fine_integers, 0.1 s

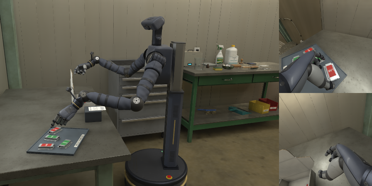R 677 -253 224, 13 81 -57, 99 -15 0, 36, tips 15 12 125, 15 82 125, 6 44 75, -10 40 66, -21 39 60. L 661 450 66, 49 -23 -84, -41 -91 1, 58, tips 15 3 124, 15 -97 125, 6 -43 74, -10 -40 66, -21 -40 59. Base. Camera 248 1751 632, -5 -96 -27, -100 4 3
67673,-25320,22441,-17857,-15328,-9324,3590,1529,1173,12452,1542,8152,12535,595,4375,7467,-968,4021,6586,-2141,3895,5994,66052,44967,6579,28331,-6084,8371,5791,1527,297,12430,1532,-9653,12521,610,-4334,7401,-989,-3986,6595,-2119,-3956,5906,0,0,0

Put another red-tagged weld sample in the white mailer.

67639,-25332,22445,-17848,-15326,-9323,3611,1526,1118,12448,1545,8170,12536,596,4376,7478,-969,4023,6566,-2131,3869,5925,66438,45380,6459,28422,-5928,8406,5837,1555,333,12434,1536,-9657,12519,612,-4335,7411,-994,-3978,6596,-2093,-3959,5907,1,1,-4
